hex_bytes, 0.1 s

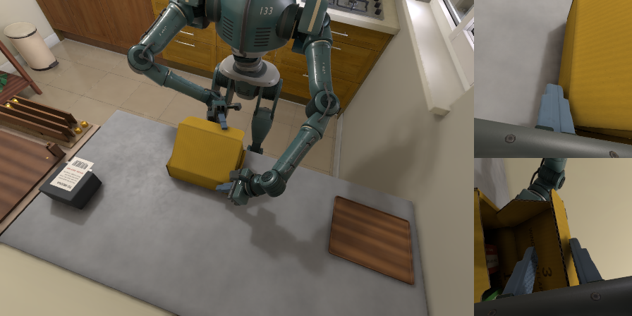R 1 610 515, 21 -16 -96, 6 -98 18, 42. L -1 700 341, -71 67 22, 30 1 95, 0. Base. Camera 762, 7 83 56, 100 -8 0

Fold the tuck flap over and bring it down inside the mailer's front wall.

80A7CF7F28ED7F28889F0800800800800800800FFF800800800
